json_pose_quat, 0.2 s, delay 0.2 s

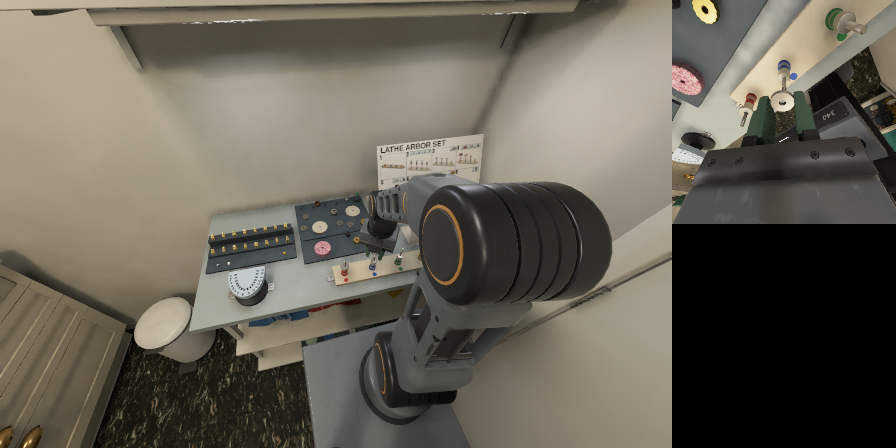R 357 -57 118, 0 0 -100, -57 -82 0, 26. Base. Camera 16 147 664, 65 -16 -75, -24 -97 0
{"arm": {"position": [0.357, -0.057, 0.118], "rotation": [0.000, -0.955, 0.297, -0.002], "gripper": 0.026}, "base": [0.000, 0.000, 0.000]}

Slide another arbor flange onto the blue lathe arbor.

{"arm": {"position": [0.355, -0.058, 0.115], "rotation": [-0.001, -0.955, 0.297, -0.002], "gripper": 0.000}}
